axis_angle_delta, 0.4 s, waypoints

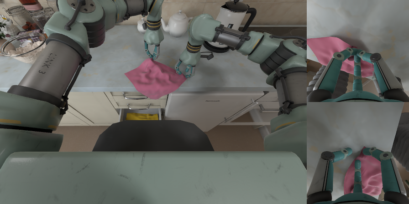R 542 -176 925, 3 -1 -100, -81 59 -3, 32, tips 0 -25 146, 20 11 146, -21 12 146. L 621 -4 973, 0 0 -100, 86 -51 0, 0, tips 0 3 147, 7 -3 147, -6 -5 146. Base. Head 0 60. Camera 92 -1 1385, 50 0 -87, 0 -100 0

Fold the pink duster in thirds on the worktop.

right position: 0.0 -0.1 -0.4; rotation: -0.99 0.11 0.04 0.5; gripper: 2.8; thumb: 0.0 0.5 0.0; index: -0.3 -0.2 0.1; middle: 0.3 -0.2 0.1
left position: 0.1 0.0 -0.1; rotation: 0.50 0.85 0.15 0.1; gripper: 5.3; thumb: 0.0 -3.3 -2.7; index: -4.0 2.2 -4.1; middle: 3.8 2.4 -4.0
base: 0.0 0.0 0.0
